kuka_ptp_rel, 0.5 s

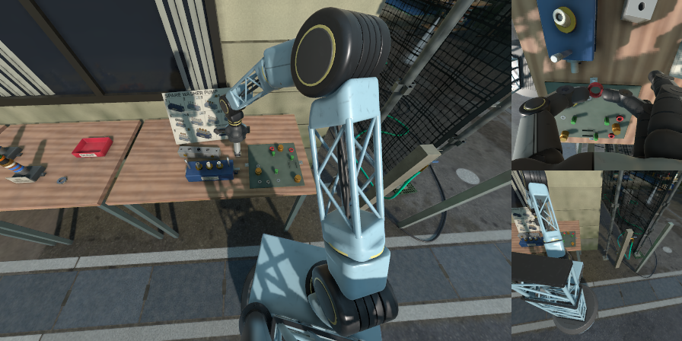R joints -27 37 19 98 -15 48 36, 583 450 948, 0 0 -100, 96 28 0, 19, tips 0 -24 158, 30 96 175, 0 19 160, -30 99 175. Torso joints 486. Base. Camera 10 220 1627, 56 13 -82, 23 -97 0

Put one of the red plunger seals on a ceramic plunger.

PTP_REL {A1 -7.76, A2 -0.77, A3 0.41, A4 -0.47, A5 0.33, A6 1.21, A7 7.79}
GRIP(4.1)
SET_ring({ring_x 0.0, ring_y -1.2, ring_z 0.5})
